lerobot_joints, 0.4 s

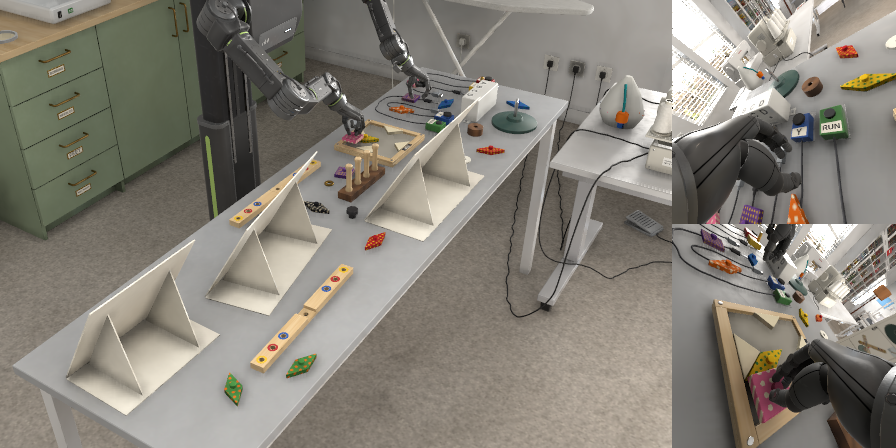R joints 54 6 -110 103 12 -68 81, 322 129 60, 0 0 -100, 79 61 0, 8, tips 13 28 105, 20 48 106, 5 49 106, -9 34 51, -18 34 46. L joints 37 81 -79 112 19 -55 101, 408 430 94, 0 -1 -100, -81 -59 1, 27, tips 12 -20 105, 20 -59 105, 5 -59 106, -8 -33 56, -18 -32 50. Torso joints 843. Base. Camera 1511 -1820 1249, -45 69 -56, 84 54 -1
{"right_j1.pos": 54.3, "right_j2.pos": 6.3, "right_j3.pos": -110.2, "right_j4.pos": 102.6, "right_j5.pos": 11.8, "right_j6.pos": -68.3, "right_j7.pos": 80.8, "right_grip.pos": 10, "right_thumb_x.pos": 13.0, "right_thumb_y.pos": 27.9, "right_thumb_z.pos": 104.9, "right_index_x.pos": 20.4, "right_index_y.pos": 47.6, "right_index_z.pos": 105.6, "right_middle_x.pos": 5.3, "right_middle_y.pos": 49.1, "right_middle_z.pos": 105.5, "right_ring_x.pos": -8.8, "right_ring_y.pos": 34.1, "right_ring_z.pos": 51.1, "right_little_x.pos": -18.1, "right_little_y.pos": 33.9, "right_little_z.pos": 46.3, "left_j1.pos": 37.2, "left_j2.pos": 80.7, "left_j3.pos": -78.8, "left_j4.pos": 112.3, "left_j5.pos": 19.0, "left_j6.pos": -55.0, "left_j7.pos": 101.4, "left_grip.pos": 33, "left_thumb_x.pos": 12.4, "left_thumb_y.pos": -19.5, "left_thumb_z.pos": 104.6, "left_index_x.pos": 19.5, "left_index_y.pos": -59.0, "left_index_z.pos": 105.2, "left_middle_x.pos": 5.0, "left_middle_y.pos": -59.1, "left_middle_z.pos": 105.6, "left_ring_x.pos": -8.2, "left_ring_y.pos": -33.5, "left_ring_z.pos": 55.7, "left_little_x.pos": -17.8, "left_little_y.pos": -32.5, "left_little_z.pos": 50.2, "t1.pos": 843.0, "forward.pos": 0.0, "left.pos": 0.0, "turn_left.pos": 0.0}

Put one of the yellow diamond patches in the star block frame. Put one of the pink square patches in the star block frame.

{"right_j1.pos": 54.3, "right_j2.pos": 6.3, "right_j3.pos": -110.2, "right_j4.pos": 102.7, "right_j5.pos": 11.8, "right_j6.pos": -68.3, "right_j7.pos": 80.8, "right_grip.pos": 0, "right_thumb_x.pos": 13.6, "right_thumb_y.pos": 34.6, "right_thumb_z.pos": 103.0, "right_index_x.pos": 19.4, "right_index_y.pos": 44.4, "right_index_z.pos": 104.7, "right_middle_x.pos": 5.0, "right_middle_y.pos": 45.7, "right_middle_z.pos": 103.8, "right_ring_x.pos": -8.9, "right_ring_y.pos": 34.3, "right_ring_z.pos": 50.8, "right_little_x.pos": -17.7, "right_little_y.pos": 33.9, "right_little_z.pos": 46.3, "left_j1.pos": 38.9, "left_j2.pos": 78.2, "left_j3.pos": -75.1, "left_j4.pos": 99.4, "left_j5.pos": 28.9, "left_j6.pos": -59.9, "left_j7.pos": 105.5, "left_grip.pos": 33, "left_thumb_x.pos": 12.5, "left_thumb_y.pos": -19.5, "left_thumb_z.pos": 104.6, "left_index_x.pos": 19.5, "left_index_y.pos": -59.0, "left_index_z.pos": 105.9, "left_middle_x.pos": 5.0, "left_middle_y.pos": -59.2, "left_middle_z.pos": 105.6, "left_ring_x.pos": -8.2, "left_ring_y.pos": -33.5, "left_ring_z.pos": 55.7, "left_little_x.pos": -17.6, "left_little_y.pos": -32.4, "left_little_z.pos": 50.1, "t1.pos": 843.0, "forward.pos": 0.0, "left.pos": -0.2, "turn_left.pos": 0.0}
